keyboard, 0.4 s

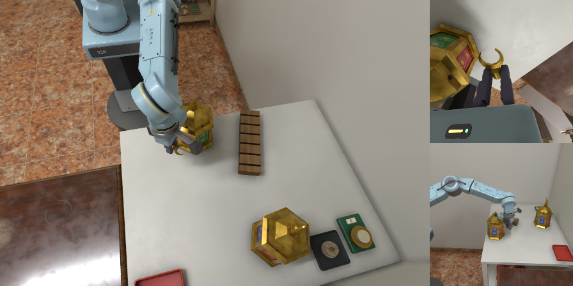R -92 573 292, 3 100 -9, -36 -7 -93, 16. Camera 707, 4 88 48, 100 -5 0

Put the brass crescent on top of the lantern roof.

> d10 r22 w20 k9 e4 l14 x16
